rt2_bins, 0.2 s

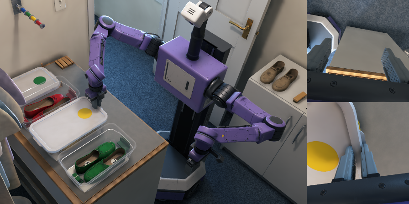R 507 -202 943, -1 0 -100, -100 0 1, 16. L 419 379 979, 0 0 -100, 100 0 0, 94. Base. Camera 1214 729 2204, -54 -43 -72, -71 70 11

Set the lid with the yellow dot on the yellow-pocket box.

0 128 128 127 129 126 128 254 128 128 128 128 128 128 0 128 128 128
